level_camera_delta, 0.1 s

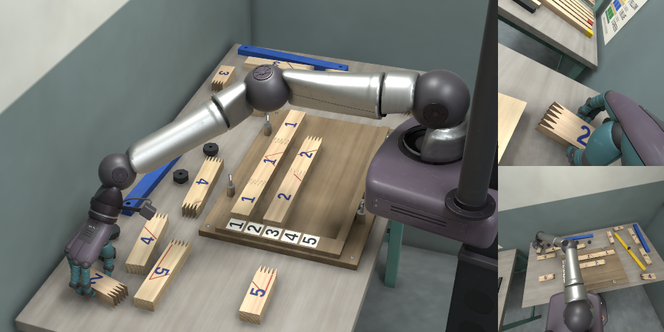R -334 1134 1167, 0 100 0, -58 0 -82, 37, tips 15 19 124, 24 71 125, 6 72 125, -10 41 65, -21 39 59. Base. Camera 1148, -1 59 81, 100 2 0

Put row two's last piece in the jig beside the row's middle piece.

R500491500500500500484t504540486i498481495m499481493r500500498l501500498
